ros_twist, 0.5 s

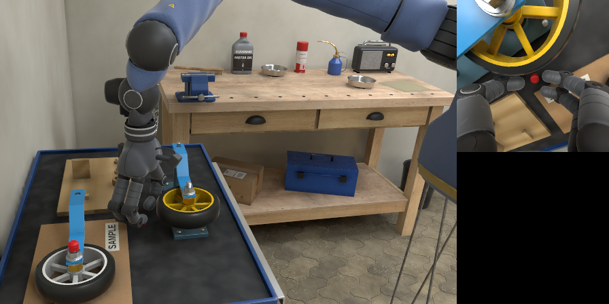R 829 -167 19, 0 0 -100, 62 79 0, 28, tips 0 -26 159, 15 24 160, -15 24 160. Camera 910 666 531, -27 -87 -40, -96 28 5

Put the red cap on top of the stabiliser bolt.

twist: {linear: {x: 0.000, y: 0.000, z: -0.028}, angular: {x: 0.00, y: 0.00, z: 0.00}}
gripper: {position: 0.028}
thumb: {thumb_x: 0.000, thumb_y: 0.000, thumb_z: 0.000}
index: {index_x: 0.000, index_y: 0.000, index_z: 0.000}
middle: {middle_x: 0.000, middle_y: 0.000, middle_z: 0.000}
